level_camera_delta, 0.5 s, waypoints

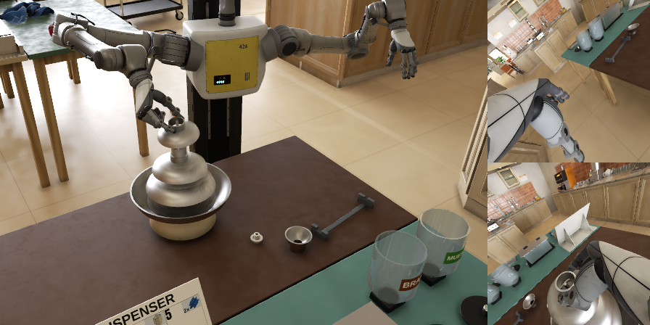R -175 665 1211, 78 61 -15, -33 19 -93, 26, tips 14 20 134, 17 75 136, 7 48 68, -11 47 60. L 603 729 1790, 0 100 0, -35 0 94, 104, tips 9 10 133, 25 -112 135, 7 -113 135, -11 -113 131. Base. Camera 1022, 1 55 84, 100 -2 0

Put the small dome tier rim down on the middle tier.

R501505505498500501485t503529493i503472491m500500500r500499501 L501500500500500500500 B500500500
